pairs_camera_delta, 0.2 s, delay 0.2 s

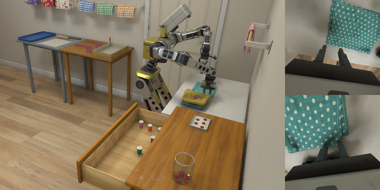R 510 7 1916, -5 88 46, 90 24 -36, 32. L 521 -205 2092, -5 89 46, -42 40 -81, 39. Base. Camera 1644, 5 -88 -46

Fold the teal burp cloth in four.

R: position x=-1 y=+3 z=+2 rotation rx=+0.1 ry=-0.2 rz=+0.3 grip=-3 | L: position x=+0 y=+0 z=+0
